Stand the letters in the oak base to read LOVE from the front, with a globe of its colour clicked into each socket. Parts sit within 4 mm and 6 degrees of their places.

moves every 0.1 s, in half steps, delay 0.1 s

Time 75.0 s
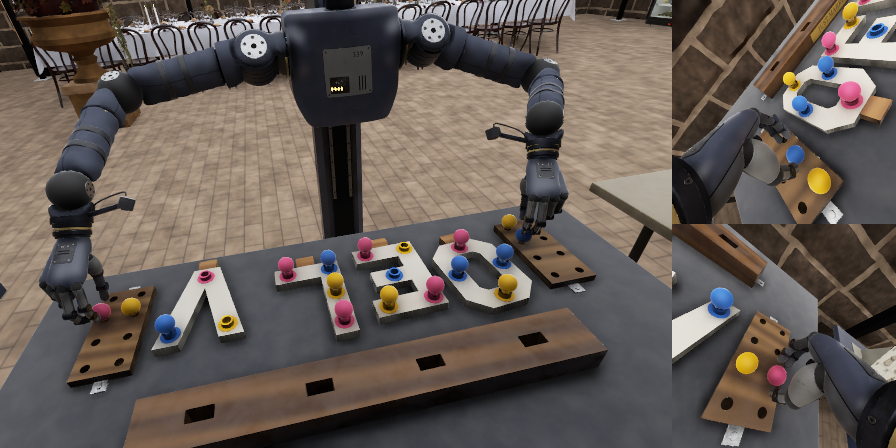C535 R379625369500600500508500400039t515520625i524574626m506574625r490541566l479539560e369553469 L598621418500600500516500599040t515481624i524426625m506426625r490460566l479461560e634569516

R500508500 L500528500
L500516500
hold
hold
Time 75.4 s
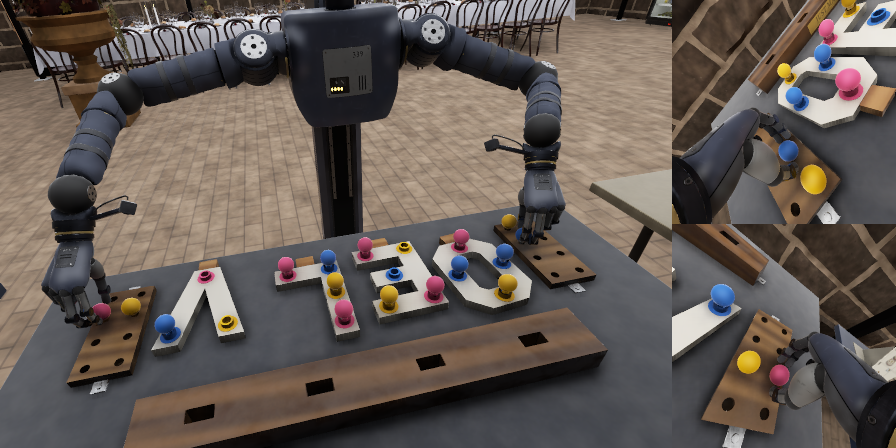C535 R379628369500600500508500400039t515520625i524574626m506574625r490541566l479539560e369554468 L599628418500600500516500599040t515481624i524426625m506426625r490460566l479461560e634571516

hold
R499502501 L500504500499502499500
Rt500505500i500495500m500497501 L500506500t500496500i500504500m500504500
R500502500t500506500i500494500m500496501 Lt500495500i500505500m500505500
Rt500506500i500494500m500495501 Lt500495500i500505500m500505500
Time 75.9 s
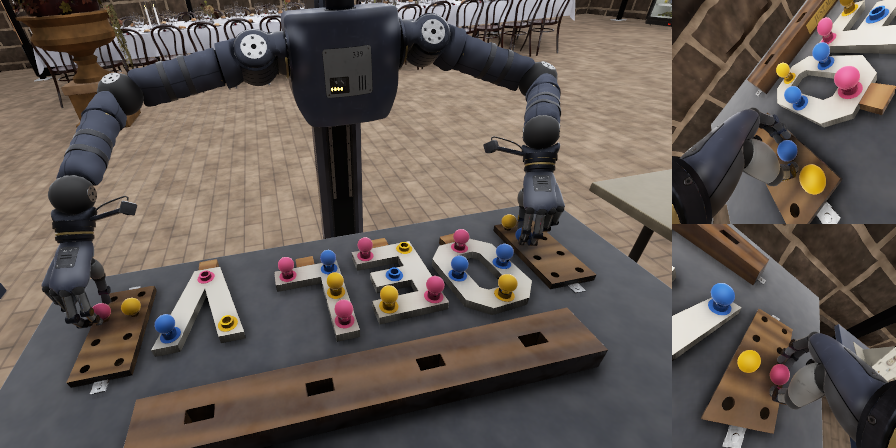C535 R379628369500600500508500400035t515522625i524571626m506573625r490541566l479539560e369554468 L599629418501600500517500599036t515479624i524428625m506428625r490460566l479461560e633572516

R500500500t500501500i500498500m500499500 Lt500495500i500504500m500504500
Rt501509498i500495499m500495498r500500499l500500499 Lt501490498i499505499m500505499r500500499l500500499
Rt501515496i499492498m500493497r500500497l500500497 Lt502477493i498511497m500511496r500500497l500500497
Rt501508498i500495499m500496499l501500497 Lt503471489i498514495m500514494
